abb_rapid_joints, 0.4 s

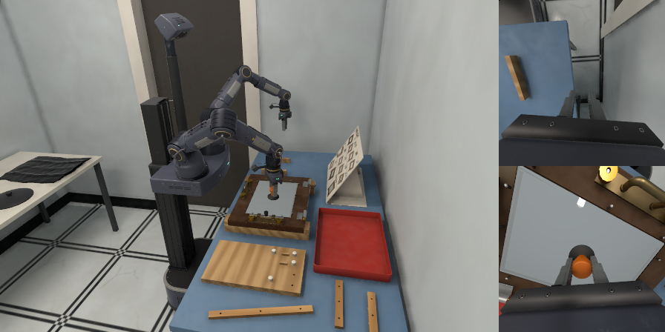R joints 18 52 32 103 -59 51 22, 459 -136 100, -2 5 -100, -49 87 5, 32. L joints 55 39 15 71 -28 59 -41, 413 599 151, 0 0 -100, 16 99 0, 24. Torso joints 594. Base. Camera 694 -1443 907, -23 86 -45, 97 23 -5
T_ROB_R: MoveAbsJ [17.6,52.1,32.1,102.7,-58.7,51.3,21.8], vmax, fine, tool0;
T_ROB_R: g_MoveTo 32.2;
T_ROB_L: MoveAbsJ [54.9,38.8,15.2,71.0,-27.7,59.3,-41.5], vmax, fine, tool0;
T_ROB_L: g_MoveTo 23.9;
Set_torso [594.2];
Set_base [0.0,0.0,0.0];

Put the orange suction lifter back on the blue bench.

T_ROB_R: MoveAbsJ [25.6,54.5,37.1,98.0,-50.5,53.8,9.2], vmax, fine, tool0;
T_ROB_R: g_MoveTo 20.2;
T_ROB_L: MoveAbsJ [54.7,38.8,15.2,71.0,-27.8,59.3,-41.3], vmax, fine, tool0;
Set_base [0.0,0.1,0.0];
